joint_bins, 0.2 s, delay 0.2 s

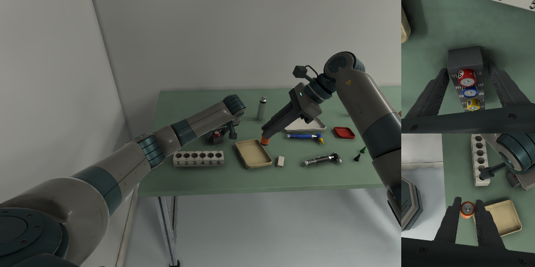R joints 75 -7 -44 50 -102 99 -63, 689 163 218, -22 52 -83, 92 39 0, 25. L joints 55 29 -47 71 23 -95 78, 790 405 24, 28 41 -87, -82 57 0, 70. Torso joints 758. Camera 130 49 635, 65 43 -63, 55 -84 0

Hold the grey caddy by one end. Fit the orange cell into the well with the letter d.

128 128 128 128 128 128 128 1 128 128 128 128 128 128 128 139 128
